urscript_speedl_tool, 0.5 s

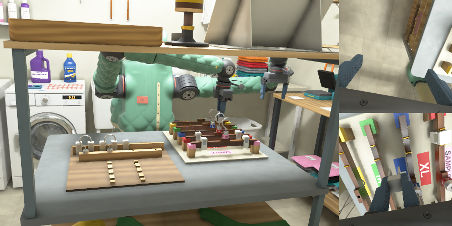R 258 358 1365, -1 100 0, 26 1 -96, 20. L 542 292 1504, 0 100 0, -97 0 -26, 110. Base. Camera 500, 1 26 97, 100 -5 0

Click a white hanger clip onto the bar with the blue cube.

speedl(in_tool([0.079, 0.059, 0.031, 0.00, 0.00, 0.00]), a=5) # right
rq_move(252) # right
speedl(in_tool([0.000, 0.000, 0.000, 0.00, 0.00, 0.00]), a=5) # left
rq_move(0) # left
set_base([0.000, 0.000, 0.000])
